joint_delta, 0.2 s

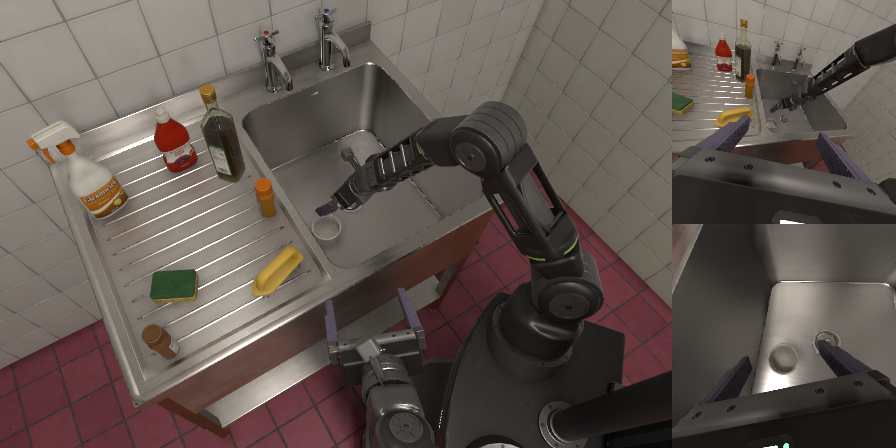R joints -4 39 -34 110 -57 -4 56, 574 -402 203, 47 -17 -87, -34 -94 0, 110. L joints -29 -21 -8 144 47 27 101, 376 -21 533, 40 -77 -50, -86 -50 7, 110. Torso joints 570. Camera 333 254 1265, 17 -47 -87, -93 -36 1

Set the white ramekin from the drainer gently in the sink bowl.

R577400609525469585468500 L500501499500501499499500
